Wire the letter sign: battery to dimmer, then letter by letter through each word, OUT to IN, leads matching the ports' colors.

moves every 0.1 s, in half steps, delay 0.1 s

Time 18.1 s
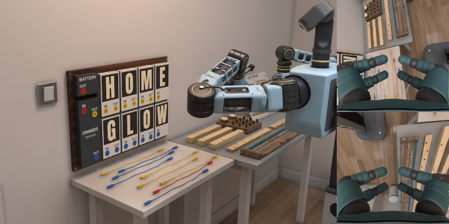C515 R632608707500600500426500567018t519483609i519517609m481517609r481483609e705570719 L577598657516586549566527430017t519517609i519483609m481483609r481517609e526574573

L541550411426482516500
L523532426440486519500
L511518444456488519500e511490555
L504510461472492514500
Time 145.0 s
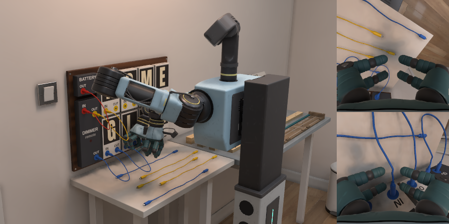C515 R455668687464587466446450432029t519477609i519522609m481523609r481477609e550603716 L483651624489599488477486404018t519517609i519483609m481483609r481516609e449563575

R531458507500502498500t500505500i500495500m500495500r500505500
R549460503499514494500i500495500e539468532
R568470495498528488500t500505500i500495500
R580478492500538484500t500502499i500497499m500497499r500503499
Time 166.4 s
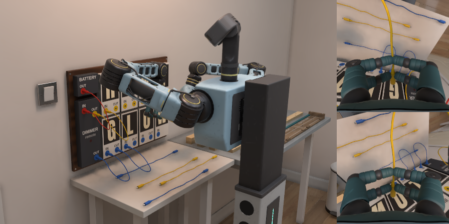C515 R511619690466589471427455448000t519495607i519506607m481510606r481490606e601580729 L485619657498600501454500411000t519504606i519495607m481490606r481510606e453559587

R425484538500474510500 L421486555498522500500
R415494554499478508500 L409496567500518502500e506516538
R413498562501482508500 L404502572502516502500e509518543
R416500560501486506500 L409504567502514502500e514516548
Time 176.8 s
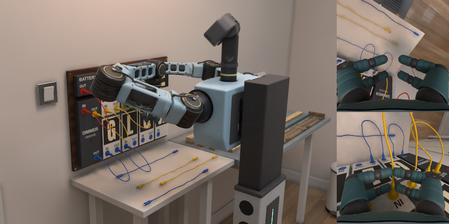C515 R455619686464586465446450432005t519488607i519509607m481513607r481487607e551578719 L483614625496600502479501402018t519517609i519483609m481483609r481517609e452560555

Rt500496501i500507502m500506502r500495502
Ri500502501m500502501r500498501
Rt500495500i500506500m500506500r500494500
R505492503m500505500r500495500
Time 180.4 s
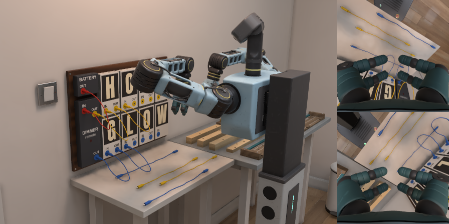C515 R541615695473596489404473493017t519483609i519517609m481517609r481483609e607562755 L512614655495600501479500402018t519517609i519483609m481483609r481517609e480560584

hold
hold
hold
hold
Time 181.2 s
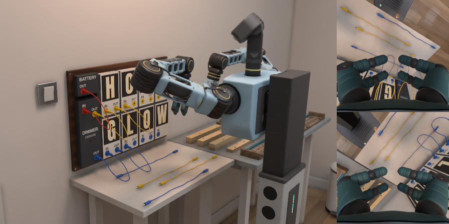C515 R540615694474596490404473493017t519483609i519517609m481517609r481483609e607562755 L511614653496600502479501402018t519517609i519483609m481483609r481517609e480560584

hold
hold
R489520508500508498500 L498512498500492500500
R473544518499518494500 L493526497500482500500
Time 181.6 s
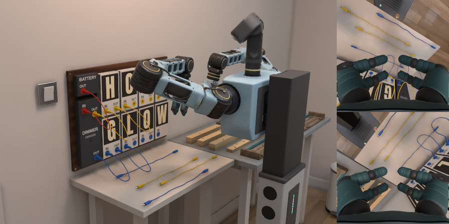C515 R540616695474596490404473494017t519483609i519517609m481517609r481483609e607563755 L511615653496600502480501402018t519517609i519483609m481483609r481517609e480560584

R454572529500528490500 L487544496500472498500
R441590537500536486500 L481554497500466498500
R434604543501542484500 L479562497500462498500
R430610545501544484500e427534487 L477566497502458500500
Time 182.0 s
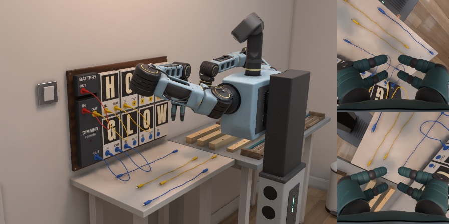C515 R530630701481598494403482513017t519483609i519517609m481517609r481483609e598567755 L508623653497600500498500400018t519517609i519483609m481483609r481517609e479564583

R430612545502544486500e427538483 L477568495502456500500
R430612547502546486500e426546479 L477568495502456500500
R431612549502546486500e430550477 L479570495502458500500
R433614549502544486500e429558471 L477570493500458500500
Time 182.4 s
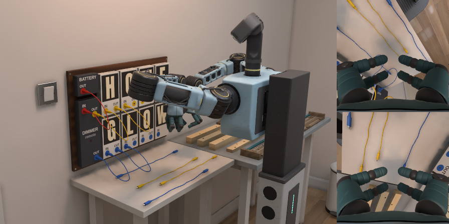C515 R518650709490599498408492539017t519483609i519517609m481517609r481483609e585575751 L504636652497600500525501403018t519517609i519483609m481483609r481517609e477569582

R434616547502542488500e432562466 L476574490500458498500
R440614544500538488500e436568463 L477576485502462498500
R449608536501532492500 L481578481502468500500
R460596530501524494500 L486572478502474500500e500526488
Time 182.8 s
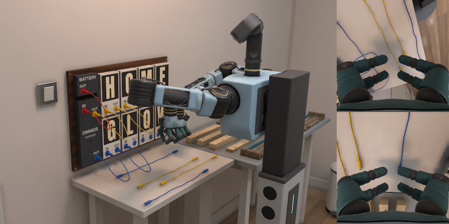C515 R507669716499600499419499559017t519483609i519517609m481517609r481483609e573586745 L499649650499600500546500411018t519517609i519483609m481483609r481517609e477575580

R476564518502514498500 L491548483500482500500
hold
L502506498
R502500502 L504500499500500502500
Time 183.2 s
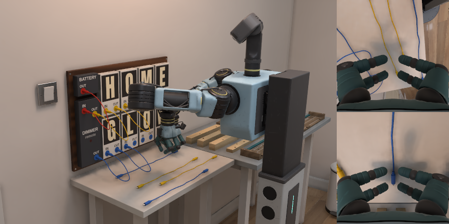C515 R504678718500600500423500563017t519483609i519517609m481517609r481483609e570591742 L498655648499600500553500415018t519517609i519483609m481483609r481517609e477577579

hold
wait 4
L502498502
hold
hold
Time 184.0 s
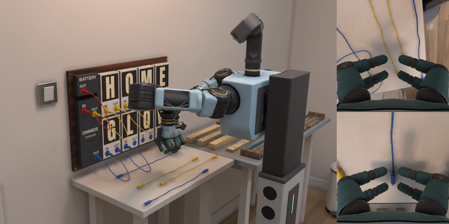C515 R504677719500600500423500563017t519483609i519517609m481517609r481483609e570591742 L498655648498600500553501415018t519517609i519483609m481483609r481517609e477576579

hold
R502518500
R500536498
R500544498500498500500
R502538498
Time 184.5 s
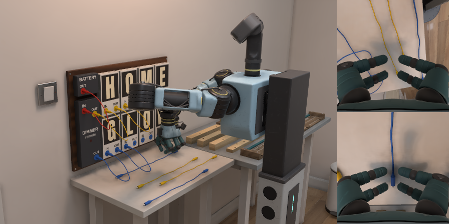C515 R504681718500600500423500563017t519483609i519517609m481517609r481483609e569594741 L498655648498600500553501415018t519517609i519483609m481483609r481517609e477576579

R502530500
R504524499
R502514500
Rt500504501i500496501m500496501r500505501 L502500502
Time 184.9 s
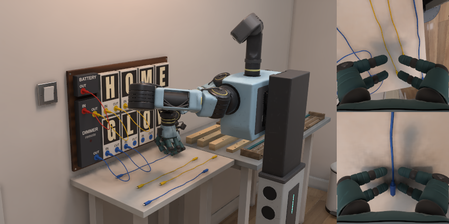C515 R504686718500600500422500563017t519483608i519517608m481517608r481483608e569597740 L498655648498600500553501415018t519517609i519483609m481483609r481517609e477576579

Rt500504501m500496501r500504501
Rt500504501i500496501m500496501r500504501
Rt500504501i500496501m500496501r500504501
Rt500504501i500496501m500496501r500500501
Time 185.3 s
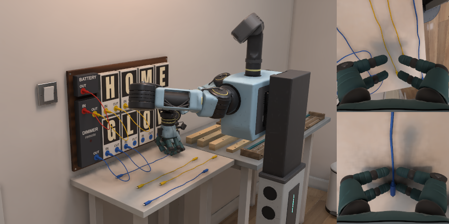C515 R503686718500600500422500563009t519488608i519513608m481513608r481487608e569597740 L498655648498600500553501415018t519517609i519483609m481483609r481517609e477576580

Rt500504501i500496501m500501501r500499501
Rt500504501i500496501
Rt500504501i500496501
Rt500504501i500496501
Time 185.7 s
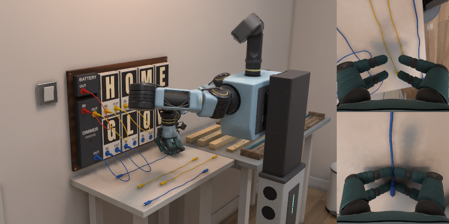C515 R503686718500600500422500563000t519493608i519508608m481512608r481488608e569597740 L498655648498600500553501415018t519517609i519483609m481483609r481517609e477576580

R504510501t500504501i500496501
Rt500501501i500500501
Rt500505496i500491493m500491494r500509494
Rt500511491i500483485m500482486r500518486
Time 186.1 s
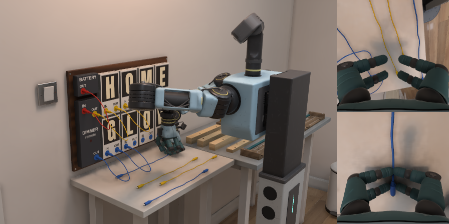C515 R503686718499600500422500563000t519494608i519508609m481512608r481488608e569597740 L498655648498600500553501415018t519517609i519483609m481483609r481517609e477576580

Rt500514486i500478477m500478478r500522478
R504506501i500479479m500480481r500520481
R504498499t500513488
R504484499
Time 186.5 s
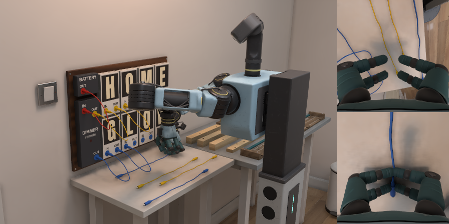C515 R503686718500600500422500563000t519496606i519506607m481510606r481490606e569597740 L498656648498600500553501415018t519517609i519483609m481483609r481517609e477576580

R504468499
R504456499e503472508
R504466499
hold
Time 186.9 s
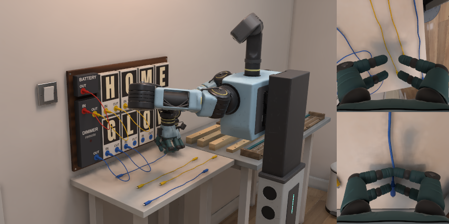C515 R504681718500600500422500563000t519496607i519506607m481510607r481490606e570593741 L498655649498600500553501415018t519517609i519483609m481483609r481517609e477576580

R502494500
hold
hold
hold
R512484512 L517506520500496500500
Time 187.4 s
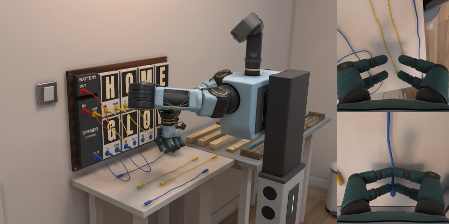C515 R504680718500600500422500563000t519496607i519506607m481510607r481490606e570593741 L498655649498600500553501415018t519517609i519483609m481483609r481517609e477576580

R522466525 L533514543500492500500
R534448539500502500500 L550524573500488500500
R544436550 L561530592500484500500
R549432557 L562536602502482498500
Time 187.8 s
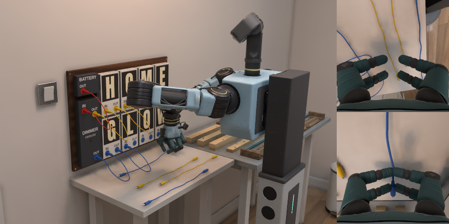C515 R507674723500600500422500563000t519496607i519506607m481510607r481490606e576588747 L503658657498600499557500418018t519517609i519483609m481483609r481517609e474576596

R554432560e565458539 L555536605502480498500e506522629
R559442566e568464536 L526534603504480499500e513524607
R562454571e572472533 L491532599504482499500e517524586
R565466577e578480530 L452528594504482499500
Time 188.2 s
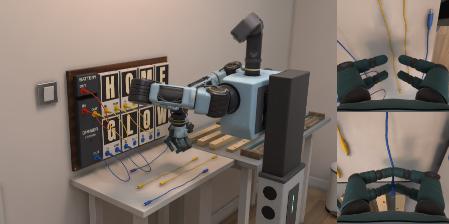C515 R516663734499600500423499563000t519496607i519506607m481510607r481490606e588581754 L510665675499600499566500425018t519517609i519483609m481483609r481517609e476580616

R567476579e577490526 L423528589502482500500
R569482580e576496523 L410530583502482500500
R569486578e571496517 L408538575502484500500
R564486573e565496512 L421544563502486500500
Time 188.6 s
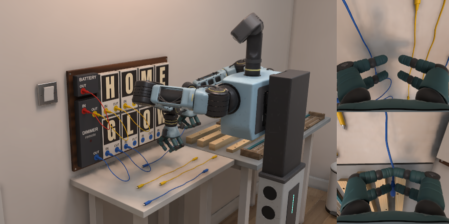C515 R528659748499600500423500563000t519496607i519506607m481510607r481490606e602580758 L498670690500600499574499432018t519517609i519483609m481483609r481517609e478585624

R556488562e552500508 L437546548502490502500
R536492539e535502505 L460534528
R519496517e514502502
hold
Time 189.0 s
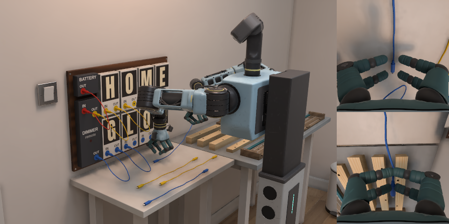C515 R536658758500600500423500563000t519496607i519506607m481510607r481490606e610580759 L488677698500600499577499437018t519517609i519483609m481483609r481517609e480590629

L495500497
hold
R500498498
L502500498
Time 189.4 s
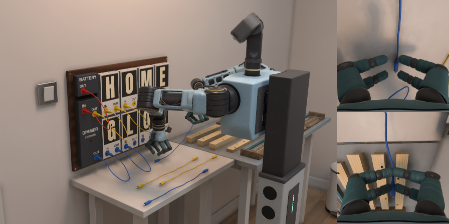C515 R536658758500600500423500563000t519496607i519506607m481510607r481490606e610580759 L487677698500600500577500437018t519517609i519483609m481483609r481517609e480590629

L507506495502504500500
L515516490502508500500
L515524490502508500500
L509526493
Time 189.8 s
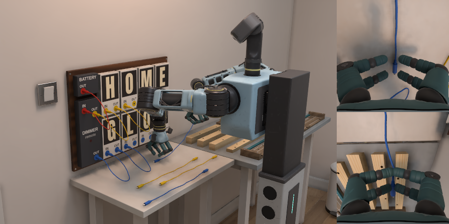C515 R536657758500600500423500563000t519496607i519506607m481510607r481490606e610580759 L489680698500600500575500434018t519517609i519483609m481483609r481517609e480591629

L505528495
L502530498
L502528498
L500524498
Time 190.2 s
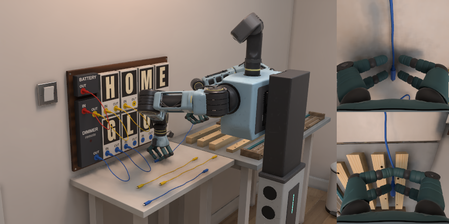C515 R536657758500600500423500563000t519496607i519506607m481510607r481490606e610580759 L489685697500600500575500434018t519517609i519483609m481483609r481517609e481595629

L502516498
L500512498t500497500i500503500m500503500r500497500
Lt500496501i500504501m500504501r500496501
Lt500496501i500504501
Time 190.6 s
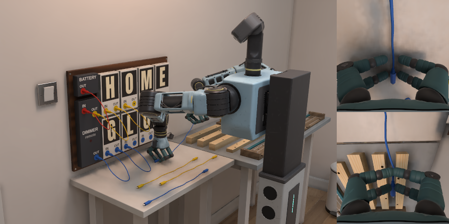C515 R537657758500600500423500563000t519496607i519506607m481510607r481490606e609580759 L490686697500600501575501433014t519515608i519485608m481485608r481515608e481595630

Lt500496501i500504501m500504501r500496501
Lt500496501i500504501m500504501r500496501
Lt500496501i500504501m500499501r500501501
Lt500496501i500504501
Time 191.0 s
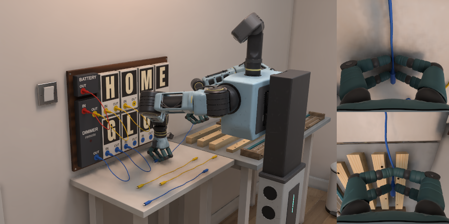C515 R536657758500600500423500563000t519496607i519506607m481510607r481490606e609580759 L489686698500600501575501433003t519509608i519490608m481488608r481512608e481595630

Lt500496501i500504501
Lt500496501i500504501
Lt500496501i500504501
Lt500500501i500502501
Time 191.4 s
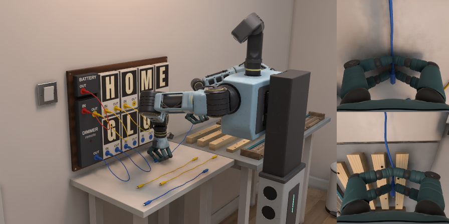C515 R536657758500600500423500563000t519496607i519506607m481510607r481490606e609580759 L490686698500600501575501433000t519506608i519492608m481487608r481513608e481595630

L499510496t500496497i500507495m500507496r500493496
Lt500491492i500515487m500516488r500484488
Lt500486487i500521478m500522480r500478480
hold
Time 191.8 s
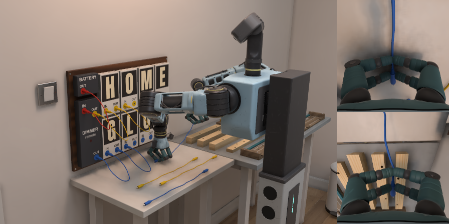C515 R536658758500600500423500563000t519496607i519506607m481510607r481490606e609580759 L490686698500600501575501433000t519505606i519494607m481490606r481510606e481596630

L499498496i500519481m500519483r500481483
L499486496
L499470496
L499456496m500519482
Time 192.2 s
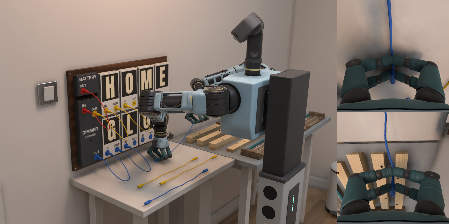C515 R536658758500600500423500563000t519496607i519506607m481510607r481490606e610580759 L489685698500600500575500433000t519504606i519495606m481490606r481510606e481595629

L501462496r500481482
L502478498
hold
hold
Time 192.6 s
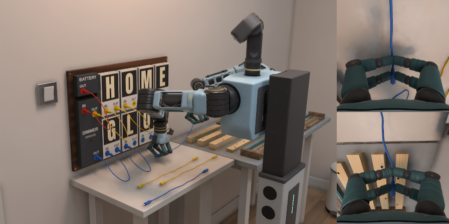C515 R536657758500600500423500563000t519496607i519506607m481510607r481490606e610580759 L489680697500600501575500433000t519504606i519495606m481490606r481510606e480592628

hold
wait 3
L499500496
hold
hold
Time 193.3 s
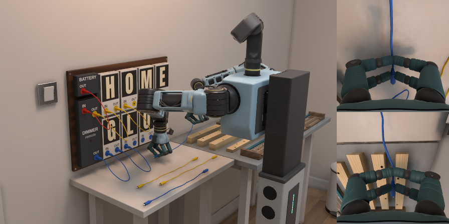C515 R536657758500600500423500563000t519496607i519506607m481510607r481490606e610580759 L489680697500600501575500434000t519504606i519495606m481490606r481510606e480592628

hold
R496498488499492504500 L501484496500508500500
R493496481499484508500 L503468493498518500500
R489496469500472510500 L503448493496528501500e498466500
R486494464500464514500 L505436491494536501500e496460501
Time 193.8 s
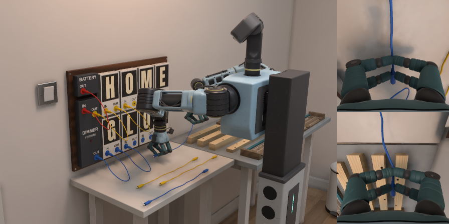C515 R535657757497600500419498559000t519496607i519506607m481510607r481490606e610580759 L489677697500600500570500429000t519504606i519495606m481490606r481510606e479590627

R483494458499460516500e502500500 L505426491494540501500
R483494458499458516500 L505426491492542499500
R481492456499456516500 L503428491492544499500
R481492456499454516500 L502438490492544499500
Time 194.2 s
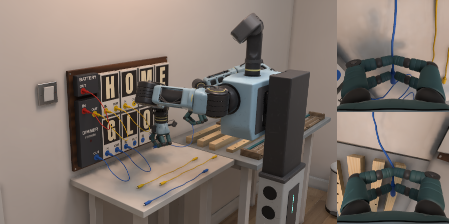C515 R532656750489599498408491538000t519496607i519506607m481510607r481490606e612580759 L490665696499600496552497414000t519504606i519495606m481490606r481510606e479582626

R479492457499456516500 L502450490492544501500
R479490459499456518500 L502466490492544501500
R479490459499456518500 L503478491492544501500
R477488459499456518500 L502488490492544499500
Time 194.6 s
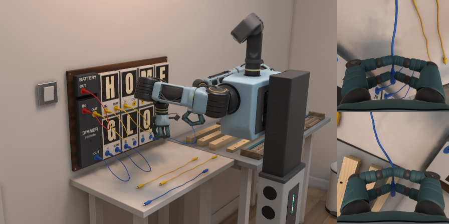C515 R528655743480598493403481512000t519496606i519506607m481510607r481490606e612581759 L490657694497600492527493404000t519504606i519495606m481490606r481510606e479579626

R477488459499456516500 L500492490494544499500
R475488459499456516500 L500492488494544501500
R476488461499456516500 L498492490494542501500
R478488461499456518500e486502498 L498492490492542501500
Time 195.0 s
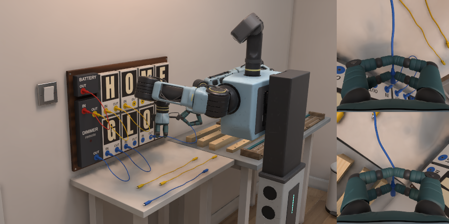C515 R524653736473595486405471487000t519496606i519506607m481510607r481490606e611582759 L490655693495599490501490401000t519504606i519495606m481490606r481510606e479579626

R478488461499456518500 L500494490492544501500e503494504
R478490463499456518500 L500494490492544501500e503492504
R476490463499456516500 L498492490494544501500e503490504
R474490466500456516500 L495496491494542499500
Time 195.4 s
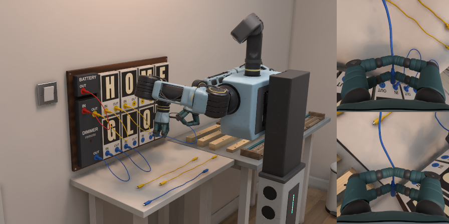C515 R520651729468592477416462463000t519496606i519506607m481510607r481490606e609582759 L490654691491599487475485404000t519504606i519495606m481490606r481510606e479578626

R471490472500458516500 L486506498494542499500
R467492481499460516500 L477520506494538501500
R461494498498464514500 L465540520494534501500
R455496511498468512500 L452556532494530501500
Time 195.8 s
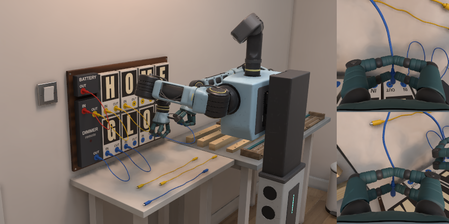C515 R514650725467589469431454443000t519496606i519506607m481510607r481490606e605585759 L487656691488598486453482414000t519504606i519495606m481490606r481510606e480579628

R454498519500474510500 L447566537496526501500
R457500521500480510500 L449564536498522502500
R472498514501488506500 L465546524500514502500
R489500506501494504500
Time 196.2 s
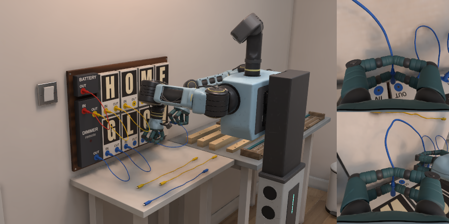C515 R507650728467587463444450434000t519496606i519506607m481510607r481490606e599588758 L478667698486598485440479423000t519504606i519495606m481490606r481510606e483587634

hold
hold
hold
R500498498
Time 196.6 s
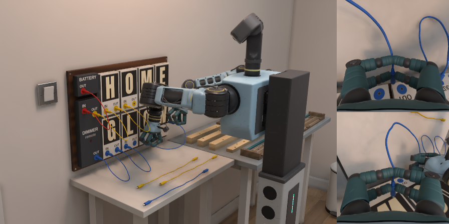C515 R506650729467586462445450433000t519496606i519506607m481510607r481490606e599588758 L477668699485598485439479424000t519504606i519495606m481490606r481510606e483588635

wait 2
R500498498
hold
R500498498
hold
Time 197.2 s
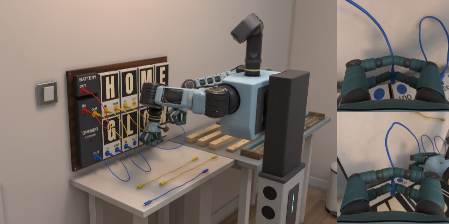C515 R505650729467586462445450433000t519496606i519505607m481510607r481490606e599588757 L477668699485598485439479424000t519504606i519495606m481490606r481510606e483588635

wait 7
L489500492500504500500
L475500486e495498493
L467502483500506500500e495496491
L465500485
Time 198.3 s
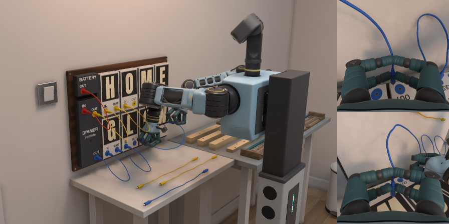C515 R505650729466586462445450433000t519496606i519505607m481510607r481490606e599588758 L473669697485598486437479425000t519504606i519495606m481490606r481510606e482587633

L470500492500504500500
L477500497
L483500505
L485500508
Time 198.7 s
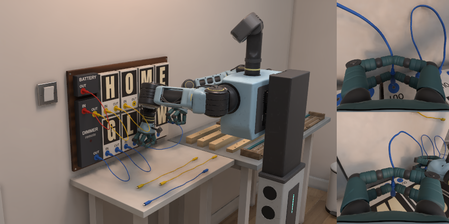C515 R505650729467586462445450433000t519496607i519505607m481510607r481490606e599587757 L469669697485598486436479426000t519504606i519495606m481490606r481510606e482587633

L487498510
L487498510
L485498510503500504500
L483498511
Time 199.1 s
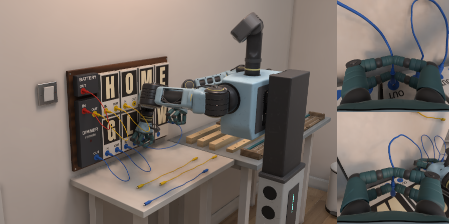C515 R505650729466586462445450433000t519496607i519505607m481510607r481490606e599587757 L466669699485598486436479426000t519504606i519495606m481490606r481510606e483588635

L484498513505502505500
L482498513
L483498511
hold
